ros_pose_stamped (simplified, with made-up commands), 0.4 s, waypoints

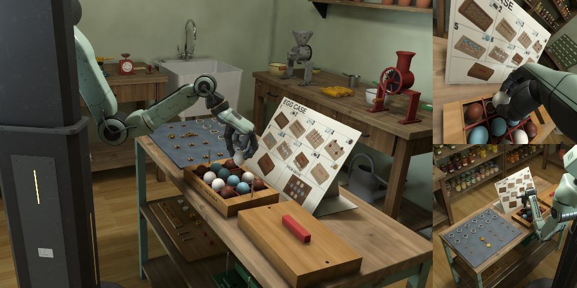R 107 -583 118, 1 0 -100, -18 -98 0, 29, tips 19 33 148, 30 82 150, 8 80 149, -14 51 67. Base. Camera -1223 -587 674, 93 6 -37, 8 -100 4
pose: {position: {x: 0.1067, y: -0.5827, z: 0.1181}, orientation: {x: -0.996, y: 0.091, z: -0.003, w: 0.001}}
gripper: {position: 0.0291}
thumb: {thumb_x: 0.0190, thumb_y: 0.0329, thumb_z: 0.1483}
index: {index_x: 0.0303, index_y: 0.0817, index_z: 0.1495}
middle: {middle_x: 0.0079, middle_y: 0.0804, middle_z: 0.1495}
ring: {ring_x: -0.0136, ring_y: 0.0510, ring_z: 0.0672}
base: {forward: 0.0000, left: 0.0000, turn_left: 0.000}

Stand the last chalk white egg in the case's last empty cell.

pose: {position: {x: 0.1038, y: -0.5830, z: 0.0992}, orientation: {x: -0.995, y: 0.096, z: 0.001, w: 0.001}}
gripper: {position: 0.0146}
thumb: {thumb_x: 0.0197, thumb_y: 0.0468, thumb_z: 0.1451}
index: {index_x: 0.0294, index_y: 0.0746, index_z: 0.1477}
middle: {middle_x: 0.0078, middle_y: 0.0745, middle_z: 0.1473}
ring: {ring_x: -0.0136, ring_y: 0.0510, ring_z: 0.0671}
base: {forward: 0.0002, left: 0.0001, turn_left: 0.000}
